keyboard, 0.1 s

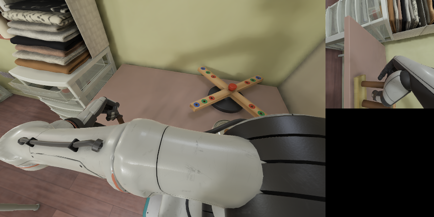R -188 457 293, 58 77 28, -37 -6 93, 24, tips 21 35 177, 22 97 178, 9 62 105, -14 57 94, -30 55 85. Camera 558, 0 78 63, 100 0 0

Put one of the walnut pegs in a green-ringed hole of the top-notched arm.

> x5 thumb 0 3 0 index 0 -2 0
